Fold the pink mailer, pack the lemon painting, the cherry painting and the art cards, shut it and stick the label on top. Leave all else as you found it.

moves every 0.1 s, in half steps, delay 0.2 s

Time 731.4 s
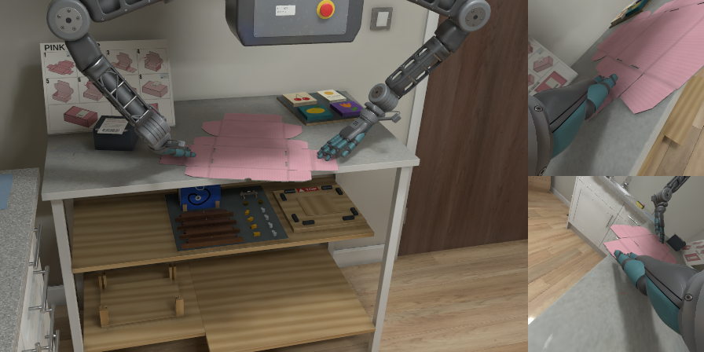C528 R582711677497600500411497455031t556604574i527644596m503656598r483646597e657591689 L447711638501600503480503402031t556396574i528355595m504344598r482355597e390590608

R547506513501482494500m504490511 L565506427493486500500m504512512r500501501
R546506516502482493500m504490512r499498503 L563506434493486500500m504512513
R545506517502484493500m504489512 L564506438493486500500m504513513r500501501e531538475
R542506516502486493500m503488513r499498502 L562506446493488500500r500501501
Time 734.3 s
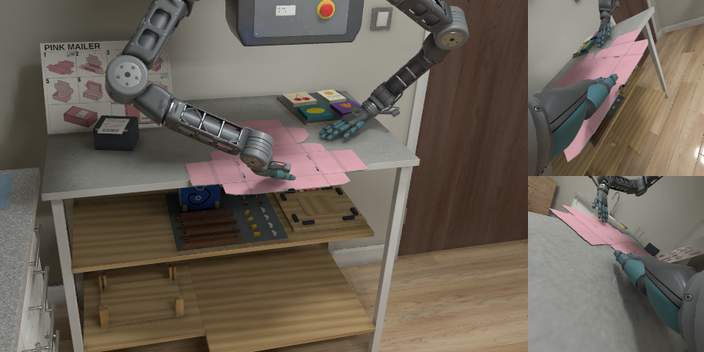C528 R582716714474596485417470453029t556604574i527643597m504653602r482645597e647607695 L517709604499600501469500405030t556396574i527356597m504346602r482355597e428620587

R483500497 L498526501
R451502491 L498514501
R422502485 L497504500m501502501
R413502483
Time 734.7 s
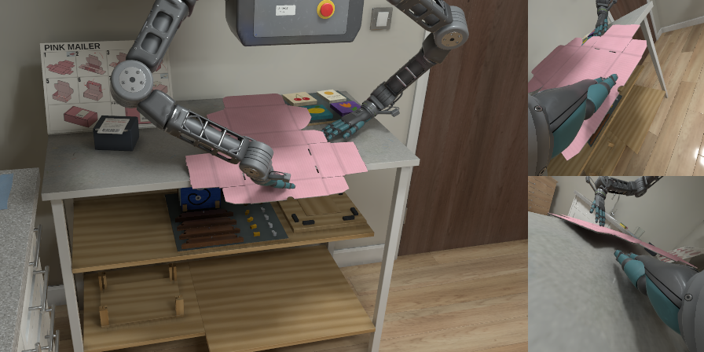C528 R580716713475596485417471453029t556604574i527643597m504653602r482645597e646608695 L517714604500600501469501405030t556396574i527356597m504345601r482355597e429622588

R417502485 L500502500
R415502483 Lm499502502
R432500485 L500490500
R464500492 L500468500
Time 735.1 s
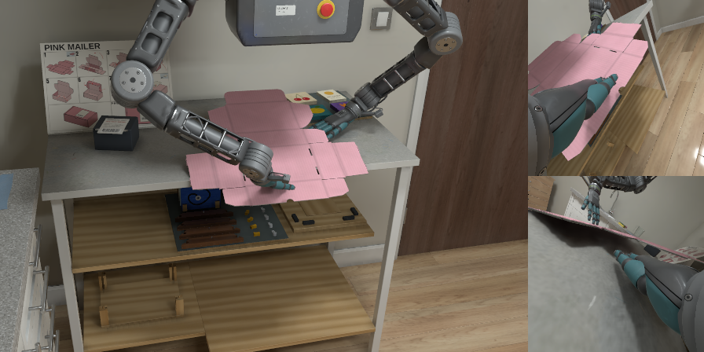C528 R563717710475596485417471453029t556604574i527643597m504653602r482645597e642614696 L517714604500600501468501405030t556396574i527356597m505346600r482355597e429622588

R493500500 L505452514m499502502
Re502496506 L514444539502500499500m499500501
L520452567m500499500
L520470587503498500500
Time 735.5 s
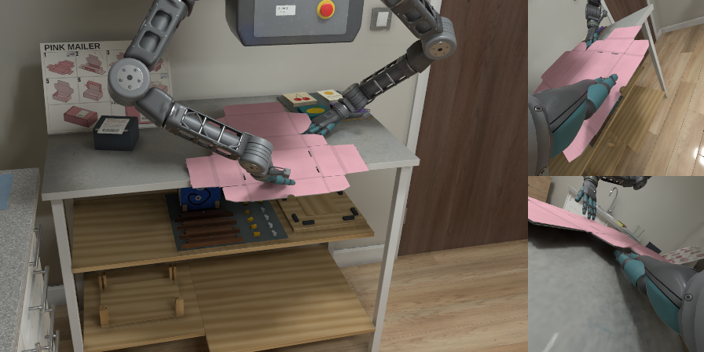C528 R557717708474596485417470453029t556604574i527643597m504653602r482645597e640615697 L518708606500600500468500405029t556396574i527356597m504348603r482355597e427620587

L521486599504498499500
Rm500501499 L522492603
R500500500 L521506596504498499500
L518530581e524536532
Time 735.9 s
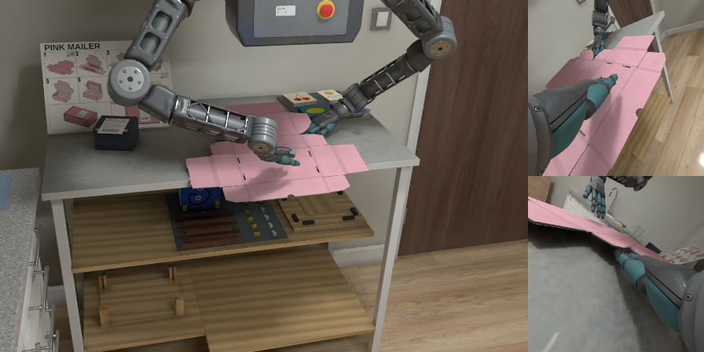C528 R557717709474596485417470453029t556604574i527643597m504653602r482645597e641615697 L522702623501600503469503405029t556396574i527356597m504347602r482355597e428623589

L512554553503498498500
L503564528
L501552504502500499500m500500499
L500530500r500500501
